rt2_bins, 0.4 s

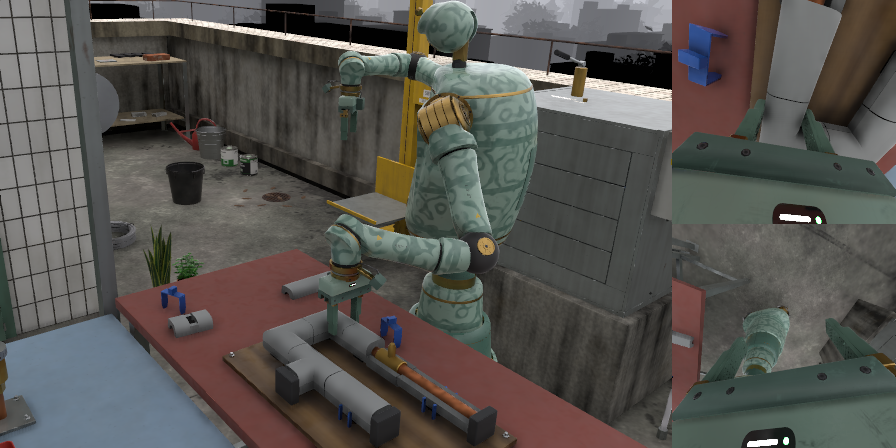R 395 -260 305, 0 0 -100, 0 -100 0, 110. L 196 522 61, -1 0 -100, 59 81 -1, 51. Base. Camera -92 1715 768, 24 -90 -36, -96 -27 3

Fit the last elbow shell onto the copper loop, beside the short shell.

0 128 128 128 128 128 128 0 128 128 129 128 128 129 93 128 128 128
